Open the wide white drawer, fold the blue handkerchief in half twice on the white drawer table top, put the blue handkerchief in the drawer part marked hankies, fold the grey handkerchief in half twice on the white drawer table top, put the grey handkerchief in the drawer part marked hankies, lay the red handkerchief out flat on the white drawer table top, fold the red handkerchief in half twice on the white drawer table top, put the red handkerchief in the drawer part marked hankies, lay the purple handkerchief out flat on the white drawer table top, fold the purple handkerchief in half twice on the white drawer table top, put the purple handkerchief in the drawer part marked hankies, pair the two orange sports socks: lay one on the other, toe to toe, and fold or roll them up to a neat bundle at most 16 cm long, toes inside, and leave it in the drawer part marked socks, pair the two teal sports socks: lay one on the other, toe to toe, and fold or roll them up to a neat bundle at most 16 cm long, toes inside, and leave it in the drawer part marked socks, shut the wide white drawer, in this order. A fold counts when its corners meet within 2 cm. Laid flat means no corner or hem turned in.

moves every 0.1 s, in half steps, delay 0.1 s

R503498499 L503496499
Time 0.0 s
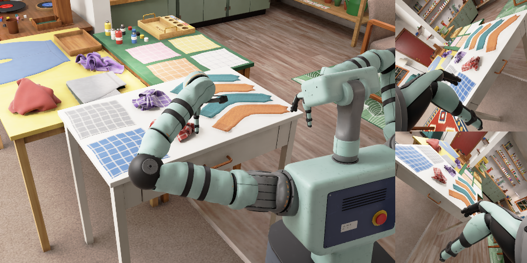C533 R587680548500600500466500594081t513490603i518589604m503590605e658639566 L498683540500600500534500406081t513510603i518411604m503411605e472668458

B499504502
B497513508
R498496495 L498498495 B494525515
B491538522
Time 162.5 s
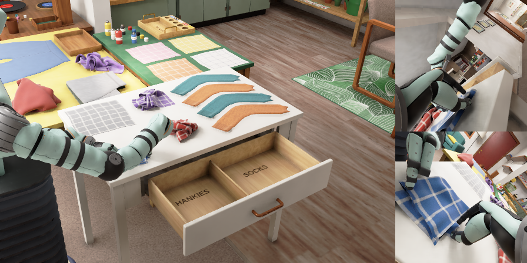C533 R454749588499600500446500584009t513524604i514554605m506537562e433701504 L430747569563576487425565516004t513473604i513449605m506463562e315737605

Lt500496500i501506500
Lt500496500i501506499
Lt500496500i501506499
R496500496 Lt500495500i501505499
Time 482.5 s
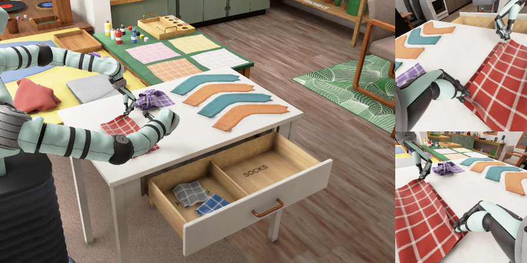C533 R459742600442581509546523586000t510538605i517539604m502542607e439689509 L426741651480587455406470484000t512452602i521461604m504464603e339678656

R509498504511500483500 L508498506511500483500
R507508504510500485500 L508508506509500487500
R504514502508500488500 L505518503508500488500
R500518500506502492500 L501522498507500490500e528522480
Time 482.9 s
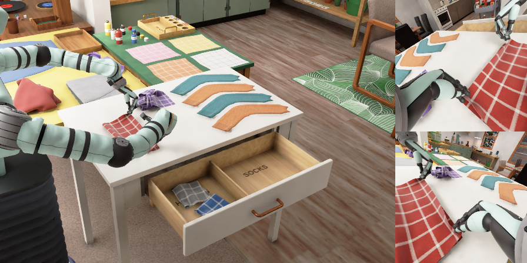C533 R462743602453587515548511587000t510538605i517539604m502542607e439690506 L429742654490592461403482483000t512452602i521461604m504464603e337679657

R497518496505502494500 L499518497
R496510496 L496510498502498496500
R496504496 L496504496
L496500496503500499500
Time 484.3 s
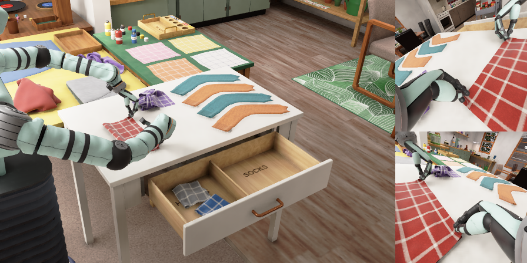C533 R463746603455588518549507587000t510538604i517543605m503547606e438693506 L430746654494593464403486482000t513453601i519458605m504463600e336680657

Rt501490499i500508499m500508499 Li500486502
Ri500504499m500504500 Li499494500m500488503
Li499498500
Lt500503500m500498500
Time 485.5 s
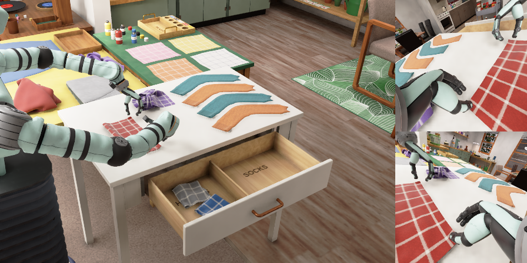C533 R466744605457588519548505587025t513521604i518557605m503558605e438691509 L433744656496593465402489482024t513479605i518443606m504443605e338680656

R497476496508502488500 L496476498508498488500
R496476494508500488500e500494513 L496478496508498488500
R494478495508500488500 L496478496508500488500
R496482496505500489500 L494482495506500492500
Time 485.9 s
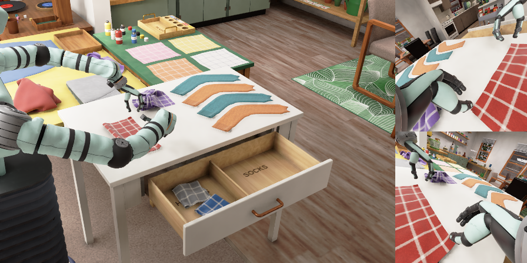C533 R467740605465591524549496587025t513521604i518557605m503558605e440689504 L434739657504595470402498481024t513479605i518443606m504443605e334678658

R494488495504500493500 L494488495505500494500
R494492495 L496494494
hold
hold
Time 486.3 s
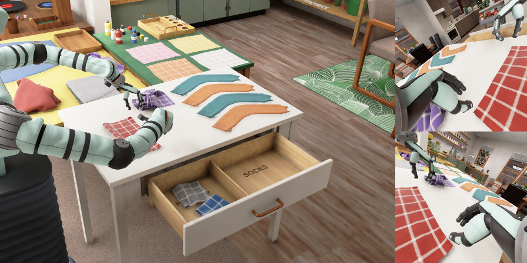C533 R467738605469591526548492587025t513521604i518557605m503558605e440689503 L434738657508596473402503482024t513479605i518443606m504443605e333677659

R487498496504494497500 L492498489503496499500
R477496497505486494500 L490498479506492496500
R470496498507478490500 L487498471510490494500
R463498497510474489500 L486500466512488495500
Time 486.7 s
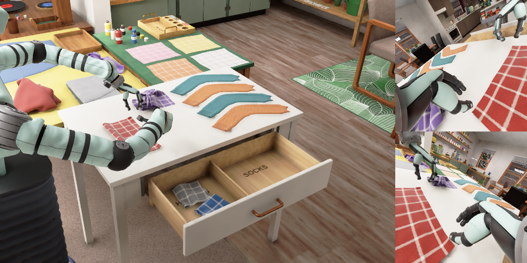C533 R465738605469591526544489589025t513521604i518557605m503558605e440690502 L433738655509596475402504479024t513479605i518443606m504443605e332676660

R462500499510472489500 L484502465512486495500
R464498500510472489500 L486504466512486495500
R465500498512472490500 L487504471511486492500e513522491
R468498497513472488500 L489504472511488492500e514526489
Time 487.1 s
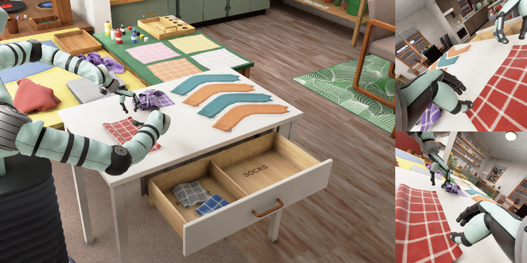C533 R458738606471592527523479595025t513521604i518557605m503558605e438694502 L431737649516598485405511470024t513479605i518443606m504443605e329676661

R470500498511470487500 L489502472513488493500
R472500497510470489500 L489502472512486495500
R472500497510472489500 L490504475510486494500
R477500497510472489500 L491504478513486493500
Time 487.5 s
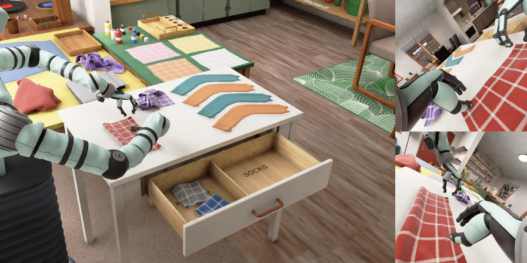C533 R452738606473592528499470595025t513521604i518557605m503558605e436699503 L430738645523597496410519462024t513479605i518443606m504443605e327682660

R479500496510472489500 L490504479513488493500
R479500496510472489500 L491504482513488493500
R481502497510472489500 L493504483513486493500
R484502496510472489500 L495504484511486492500
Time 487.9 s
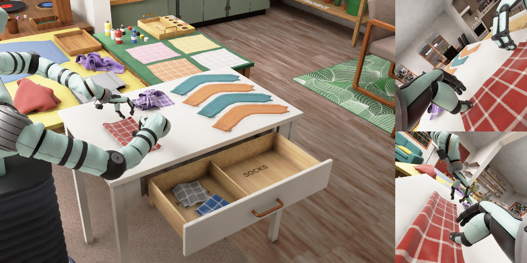C533 R448738606474592530475464590025t513521604i518557605m503558605e434701505 L429738641528596507415528455024t513479605i518443606m504443605e326689657

R487500496511470487500 L496504487511486492500
R488500496510472489500 L495504488513486493500
R491502496509474491500 L496506491512488495500
R494504495507478490500 L496508494509490496500
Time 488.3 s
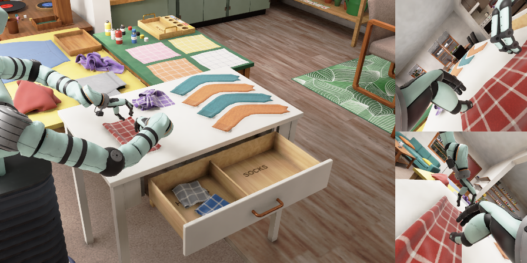C533 R445739607475591531453460579025t513521604i518557605m503558605e432702511 L428739639532593518422537449024t513479605i518443606m504443605e328696654

R494510495504488496500 L497514496
R496518494 L497522496
R494524495 L496528498e518504491
R494528495 L496532498e519504489
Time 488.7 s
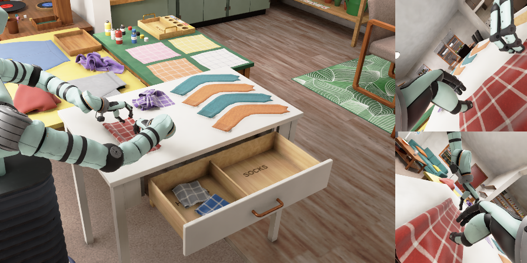C533 R445742607474591532444459572025t513521604i518557605m503558605e430701515 L428742639533591523425541447024t513479605i518443606m504443605e328700651

R495524493 L497526496e519506489
R493514492 L497520496e518504491
R495506493
hold
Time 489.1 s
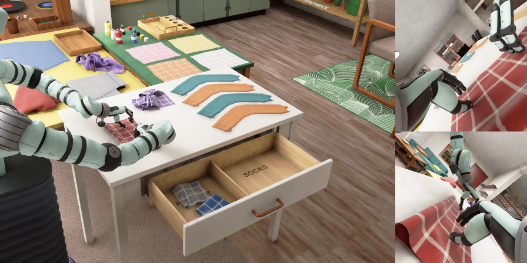C533 R445748607474591532444459572023t513523604i518557605m503558605e429702517 L428747639534591523425541447023t513478604i518443606m504443605e328701650

R491498496t500498501
R491498496501500498500t500497501 L498504499
Lt500503501
Rt500496501
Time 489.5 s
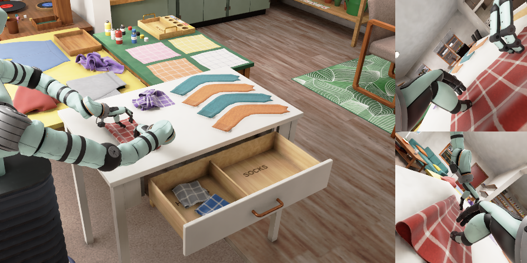C533 R445748607475591532444459572022t513523604i518557605m503558605e429702517 L428747639533591523425541447022t512477604i518443606m504443605e328701650

Lt500504501
hold
Rt501495502 Lt501505500
R492500489498506499500 L502504496502506501500
R487502482498512499500 L504504496502512501500
R481504475500516500500t501494501 L508504493500518500500t501505501
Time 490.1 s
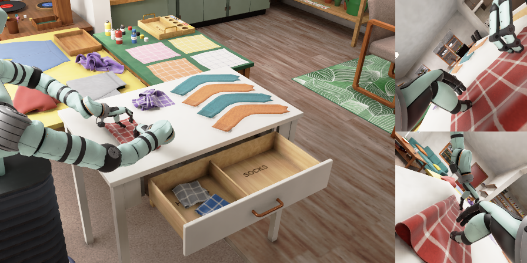C533 R445747606476591532445460573022t512523605i518557605m503558605e429703515 L428747639534591523424541449023t512478604i518443606m504443605e329701650

R477504471500520500500e502518461 L511504487500522500500
R474504471500522500500t502493501 L513504487501524498500
R476504472500524500500t502492501 L514504485500526500500
R473504473500524500500 L514504485500526500500
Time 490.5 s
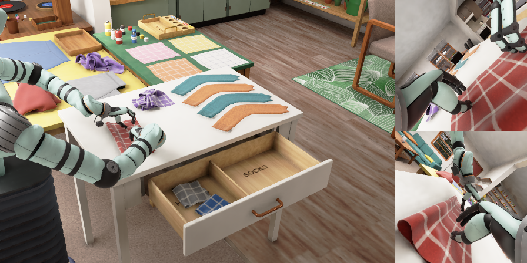C533 R440747601482592536457460581022t512523605i518557605m503558605e429709498 L431747637537591517417541463023t512479604i518443606m504443605e329696653

R472506475502522501500 L514504485500524500500t502505501
R471506477501522503500t503493500 L515504483498524499500e530478499
R471506477499522502500 L516504481498526499500
R470506479500522500500t503493500 L514506480500526500500
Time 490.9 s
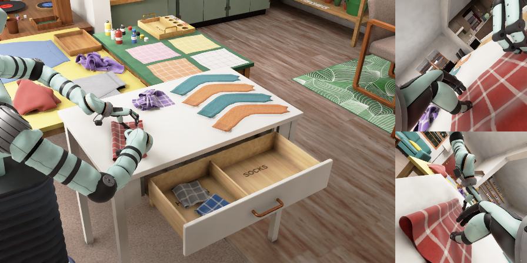C533 R435747597487591538470460586023t512522605i518557605m503558605e428711489 L435747634540591511412541477024t512479604i518443606m504443605e331693654

R470506480500522500500 L515506479500526500500
R469506482499522502500t502493501 L516504477500526500500
R469506482499522502500 L515506474500524500500t502504501
R470504485500522500500 L513506473500524500500
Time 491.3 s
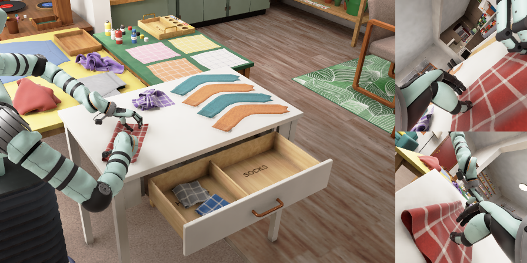C533 R429747593494592540487460591024t513521604i518557605m503558605e424715480 L439747629541591503409541497024t512479604i518443606m504443605e335688654

R469506487502522501500 L512506470500526500500
R468506488502524501500 L512506470498526499500t503505501
R470506489500524500500t502493502 L512504470498524499500
R470506492500522500500 L512506468499524502500
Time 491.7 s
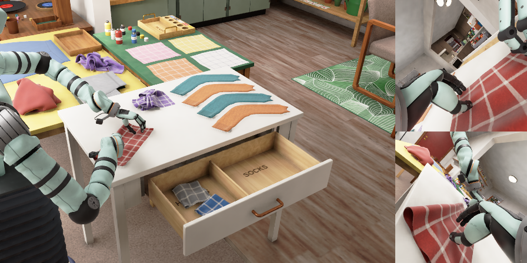C533 R424747590500591540500460591024t513521604i518557605m503558605e416722477 L442747624541591496410541512024t512479604i518443606m504443605e339686654

R472506493500522500500 L512506466499526502500
R474508494500522500500 L511506465500526500500
R474508494500524500500 L509506464498526499500
R474508494500524500500 L507506463498524499500
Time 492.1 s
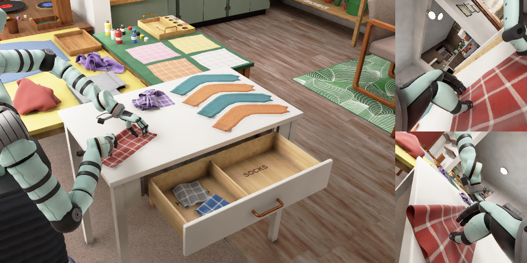C533 R420747589507592540515460590024t513521605i518557605m503558605e402730478 L445747617539592488413540529024t513479604i518443606m504443605e345682652

R476506495500522500500 L508506462500524500500
R478506496501522498500 L506506461500526500500
R479508496501522498500 L504506460500524500500t501505501
R483508498500518500500 L503506468500518500500
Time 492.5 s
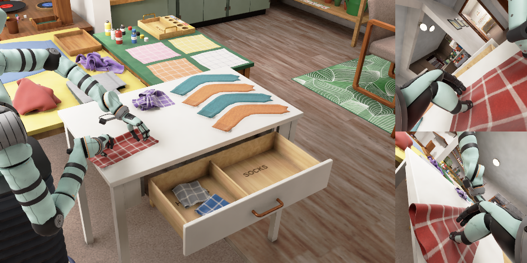C533 R415747588514591538530460586024t513521605i518557605m503558605e387736480 L447747609536591481420540545024t513479604i518443606m504443605e352679648

R489506499500514500500e491504518 L500506478500514500500
R494506499t502492500 L498506486t501504501
hold
hold
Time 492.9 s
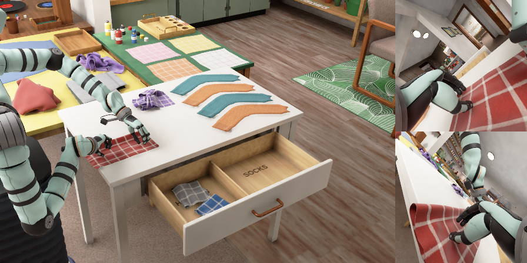C533 R413747588518591536539460583024t513521605i518557605m503558605e380738482 L448747605533592478425540553024t513479605i518443606m504443605e355678646

hold
hold
R494506499t501494501e521496508 L495506493
R490506497e524496505 L494506490
Re523498507 L494506490
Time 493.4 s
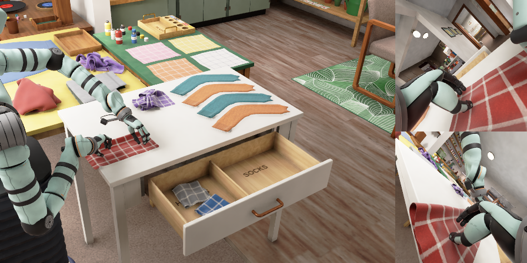C533 R413747588518591536539460583025t513520604i518557605m503558605e380738482 L448747604533592478425540553024t513479605i518443606m504443605e355678646

hold
Rt500494501
hold
R496504498 L497504496
R496494498 L497492496
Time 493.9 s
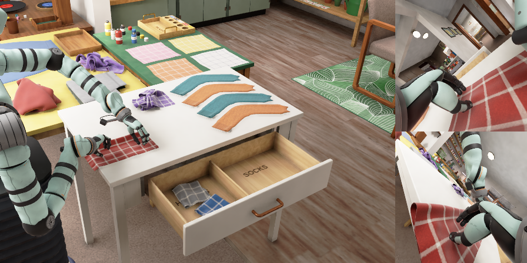C533 R412747588518592536539460583024t513521604i518557605m503558605e381738481 L447747604533592478425540553023t512479605i518443606m504443605e355678646

R498480499 L496480496
R498472499t500498501 L496472496t501501500
R496470498t500504500 L495470497t499498499
R496470498t500505499e538492519 L496470500t499497499
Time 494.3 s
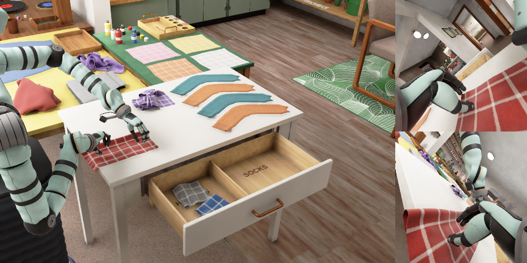C533 R412743588518591536539460583030t513516605i518557605m503558605e381738483 L447743603533592477425540553027t514482605i518443606m504443605e355675647

R496472498e551488514 L496472498
Re541490512 L497484496
R496498498t499501500
Lt500499500
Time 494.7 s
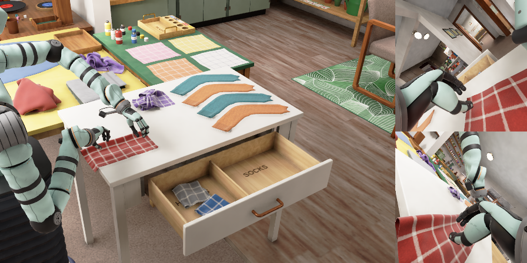C533 R412738588518591536539460583025t513520604i518557605m503558605e386737484 L447738603533592477425540553025t513480605i518443606m504443605e355670648

L495500497
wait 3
R496502498
hold
hold
R497500487503498499500t500494500i500506500m500506500 L472496506497498496500t500505500i500494500m500494500
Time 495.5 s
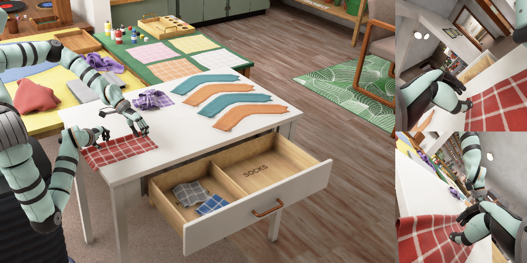C533 R412738588518591536539459583024t512521604i518557605m503558605e386737484 L447738603533591477425540553024t513479605i518443606m504443605e355670648

R496496476507494499500t500488500i500512500m500511500 L448490514496494494500t500511500i500489500m500488500
R495494466511490496500t500484500i500516500m500515500 L427486517495492493500t500516500i500484500m500484500
R493494461512490495500 L412486514494490490500
R491494460513490496500 L408488505492490489500
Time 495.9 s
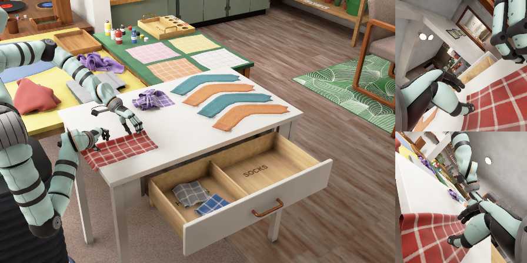C533 R412737584517589542535455582045t512511605i518568605m503568605e387736476 L438736606538590477425544549044t513488605i518432606m504432605e343672655

R492496462513488496500 L410492497492490489500
R493498465514488494500m500501500 L413496486493490487500
R493498470516488495500 L416500471491490487500
R490500475515488496500 L416504454490490484500
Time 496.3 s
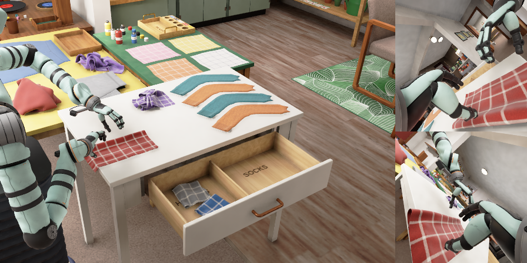C533 R410735575517583553525444579058t512504604i518574605m503574605e389731460 L417733606548584476425554539057t513496605i518426606m504426605e314687661

R487500478517490497500 L416508440491490482500e418592463
R487500478519490498500 L419508435494490481500
R488504479517490497500 L427508437494490481500
R490510475518490496500 L442512455492490480500
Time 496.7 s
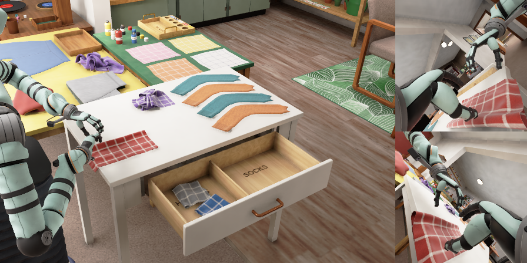C533 R408734571514576563518435574058t512504604i518574605m503574605e389728453 L401733595559577475430564531058t513496605i518426606m504426605e298701654

R491518469518488496500 L453520477492490480500
R494532468515488496500 L462534495493490483500
R496544471513490497500 L470546505493490487500
R497546483508494497500 L482550504495492493500
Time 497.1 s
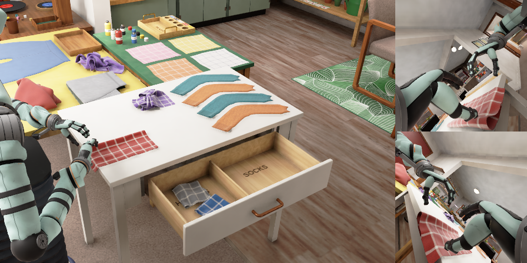C533 R407737566511567573510426566058t512504604i518574605m503574605e389722444 L391737590570567476437574522058t513496605i518426606m504426605e278717635

R496542494 L493546501499496497500
R497540501 L501542498
R499538506 L504538497
R499530506 L504530497
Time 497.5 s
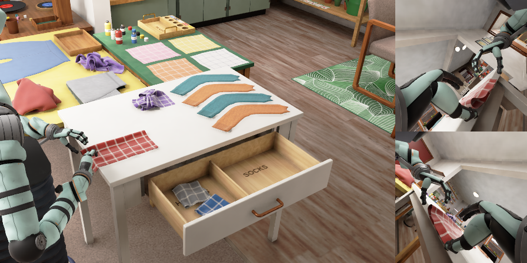C533 R407746564509564576508423564058t512504604i518574605m503574605e389722444 L390746591573564477439577519058t513496605i518426606m504426605e272724621

R498520504 L504520497
R497510501 L499512497
hold
hold
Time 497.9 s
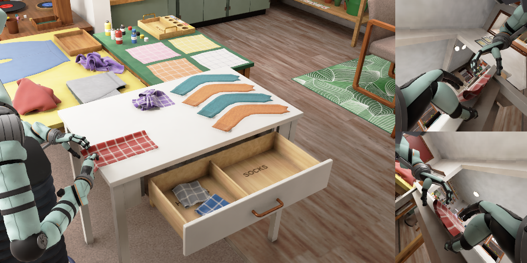C533 R407751565509564576508423564058t512504604i518574605m503574605e388723446 L391751590573564477439577519058t513496605i518426606m504426605e272726617

hold
R498502499
R497502501 L501500498
R498502508 L506502496
R499502515 L512504495
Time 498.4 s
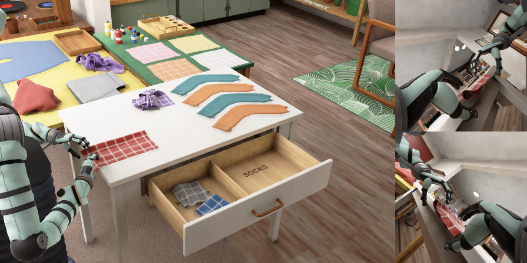C533 R407751565509564576508424564058t512504604i518574605m503574605e388724446 L391751590573564477438577519058t513496605i518426606m504426605e273726617

R500502518 L515504492
R500504518 L517502493
R498504517502500501500 L517502493
R498502517 L513504493
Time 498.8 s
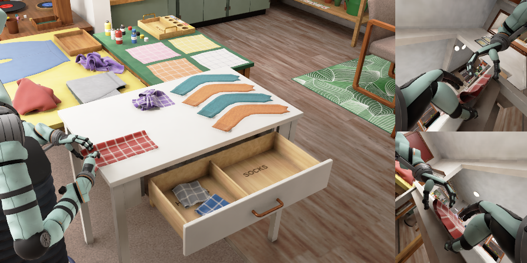C533 R407751569509564576508423564058t512504604i518574605m503574605e389726449 L395751589573564477439577519058t513496605i518426606m504426605e276728618

L507502495
hold
hold
hold
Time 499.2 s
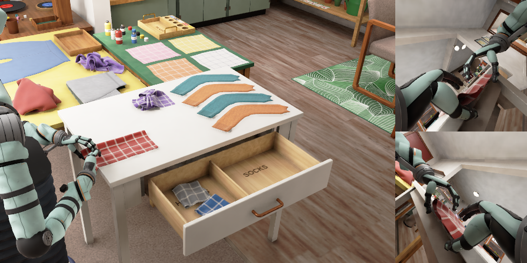C533 R407751572509564576508423563058t512504604i518574605m503574605e390727452 L397751588573564477439577519058t513496605i518426606m504426605e279728618

Rt500505500i500494500m500495500 L496502500t500495500i500504500m500505500
R497500496 L493502501
R496500494t500505500i500494500m500495500 L491500500t500495500i500504500m500505500
R497500492t500505500i500494500m500495500 L491500500t500496500i500504500m500505500
R497500492t500504500i500495500m500495500 L493500501t499496500i500504500m500505500
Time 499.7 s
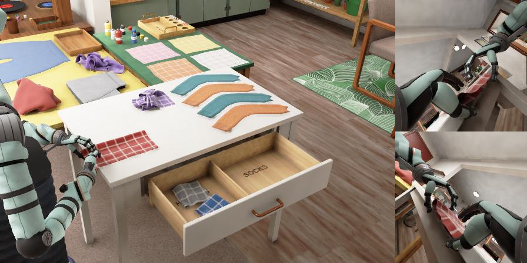C533 R407751571509564576508423563049t512508604i518569605m503570605e389726451 L396751589573564477438577519049t513492605i518429606m504430605e278728618

R496500494t500504500i500495500m500495500 L494500499t499496500i500504500m500505500
R496500494t500504500i500495500m500495500 L494500499t500496500i500505500m500505500
R496500494t500504500i500496500m500495500 L493500501t500496500i500505500m500504500
R496500494498500499500t500504500i500496500m500495500 L493500501t500496500i500506500m500504500
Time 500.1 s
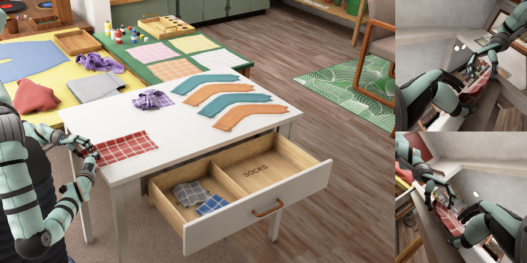C533 R407751570509564576508423563036t513513605i518562605m503563605e389726450 L395751589573564477438577519038t513487605i517435606m504437605e277728618

R496500494t500504500i500496500m500495500 L493500501t500496500i500506500m500504500
R498500495t500504500i500496500m500495500 L493500501t500496500i500506500m500504500
R498500495t500505500i500496500m500495500 L491500500t500495500i500506500m500504500
R496500494t500505500i500496500m500495500 Lt500495500i500506500m500504500
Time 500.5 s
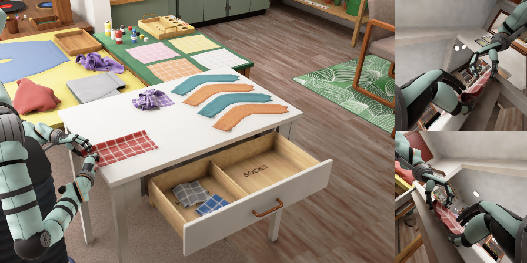C533 R407751569509564576508424564026t513518605i518557605m503557605e389725449 L394750589573564477438577519028t513482605i517442606m504442605e276727618

R496500494t500505500i500496500m500495500 L494502499t500495500i500506500m500504500
R496500494t500505500i500496500m500495500 L493500501t500495500i500506500m500504500
R496498494t500505500i500496500m500495500 L491500500t500495500i500506500m500504500
R496498494t500505500i500496500m500495500 L491500500t500495500i500507500m500504501
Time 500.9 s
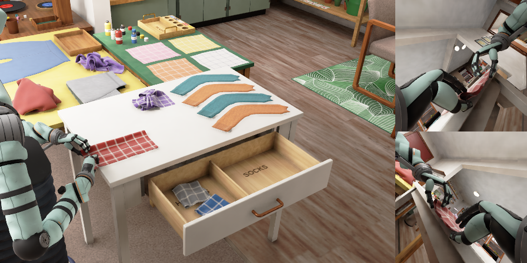C533 R407750568509565576508424564017t513523605i518553605m503551605e389725448 L393750590573564477438577519017t513477605i517449606m504446605e275727618

Rt500505500i500496500m500495500 Lt500495500i500507500m500504501
R497502496t500505500i500496500m500494500 Lt500495500i500507499m500505500
Rt500505500i500495500m500494500 L496502498t500495500i500507498m500506499
Rt500505500i500495500m500494500 Lt500494500i500506498m500506499
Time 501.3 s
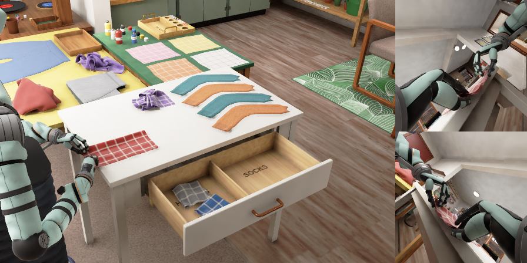C533 R407750567509564576508424564006t513529605i518548605m503545606e389724447 L392750590573564477438577519005t513471605i518456606m504451606e274726618

Rt500505500i500495500m500494500 Lt500494500m500505500
Rt500506500i500495500m500495499 Lt500493499m500505500
Rt500508499i500494498m500498498 Lt500496499m500506500
Rt500510499 Lt500494498i500501499m500503499
